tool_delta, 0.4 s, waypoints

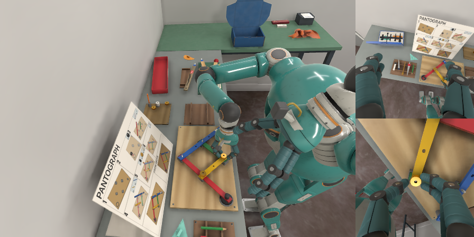R 149 750 574, 0 100 0, -85 0 52, 23, tips 0 -21 145, 12 19 146, -12 20 147. L 121 374 278, -68 73 1, -5 -6 100, 126, tips 0 75 145, 12 -74 147, -12 -74 147. Base. Camera 809, -4 68 73, 100 6 0

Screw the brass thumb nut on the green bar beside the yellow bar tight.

R498500501500500391505t500497500i500502500m500502500 L500500500 B500500500
